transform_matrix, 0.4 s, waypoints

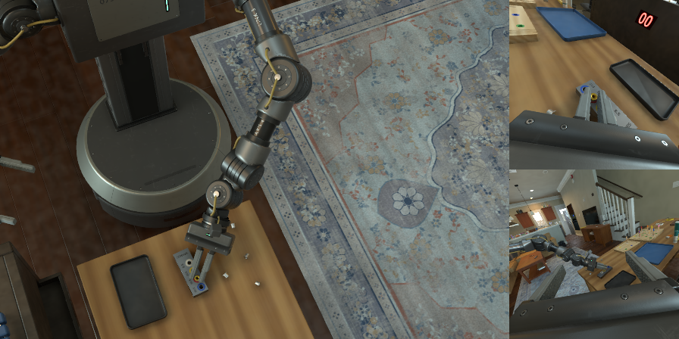R 499 -388 319, 57 82 -7, 82 -57 -5, 110. L 720 -83 31, 63 -60 -48, -69 -73 1, 13. Camera 1258 -211 1720, -40 20 -90, 39 92 3
right matrix: 0.080 0.818 0.570 0.499 0.029 -0.573 0.819 -0.388 0.996 -0.049 -0.070 0.319; gripper: 0.110
left matrix: 0.355 -0.687 0.634 0.720 -0.329 -0.726 -0.603 -0.083 0.875 0.006 -0.484 0.031; gripper: 0.013

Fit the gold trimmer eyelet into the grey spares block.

right matrix: 0.080 0.818 0.570 0.499 0.029 -0.573 0.819 -0.387 0.996 -0.049 -0.070 0.320
left matrix: 0.354 -0.688 0.634 0.720 -0.334 -0.726 -0.601 -0.082 0.874 0.002 -0.487 0.029; gripper: 0.024
